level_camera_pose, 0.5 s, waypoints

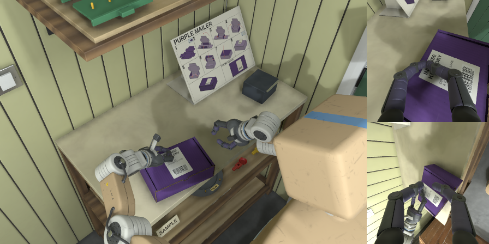R 114 880 735, -49 74 47, 50 67 -55, 17, tips 0 -17 146, 0 17 146. L -60 969 740, 46 60 65, 82 1 -58, 0, tips 0 2 143, 0 -8 145. Base. Camera 1053, 0 74 67, 100 0 0
R528720434451574547550567445017t500500500i500500500 L485742435546560565582501442000t500500500i500500500 B500500500

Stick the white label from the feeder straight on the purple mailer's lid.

R528724427452574547508557418059t500479499i500521500 L485744434545561565582500443000t500476483i500541468
